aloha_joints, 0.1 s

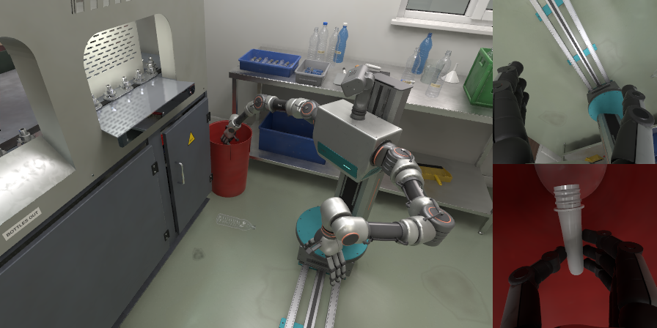R joints 38 79 -109 47 127 -20 -51, 192 -954 427, 6 -35 -93, 99 17 0, 18, tips 0 -19 144, 23 17 146, 0 17 146, -23 17 146. L joints 95 55 -82 77 -90 102 -67, 593 395 817, 0 0 -100, 0 -100 0, 126, tips 0 76 145, 23 -74 147, 0 -74 147, -23 -74 147. Torso joints 439. Base. Camera 1192 802 1712, -45 -67 -59, -84 54 3
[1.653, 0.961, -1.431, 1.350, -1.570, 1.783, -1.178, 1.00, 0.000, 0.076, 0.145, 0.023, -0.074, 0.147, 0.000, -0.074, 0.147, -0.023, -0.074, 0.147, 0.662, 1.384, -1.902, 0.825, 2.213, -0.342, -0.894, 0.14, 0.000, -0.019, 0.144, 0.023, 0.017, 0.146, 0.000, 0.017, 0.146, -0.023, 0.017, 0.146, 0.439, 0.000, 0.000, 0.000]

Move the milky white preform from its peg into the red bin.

[1.652, 0.962, -1.431, 1.350, -1.570, 1.782, -1.178, 1.00, 0.000, 0.076, 0.145, 0.023, -0.074, 0.147, 0.000, -0.074, 0.147, -0.023, -0.074, 0.147, 0.659, 1.382, -1.900, 0.822, 2.215, -0.343, -0.897, 0.03, 0.000, -0.015, 0.143, 0.023, 0.015, 0.146, 0.000, 0.015, 0.146, -0.023, 0.015, 0.146, 0.439, 0.000, 0.000, 0.000]
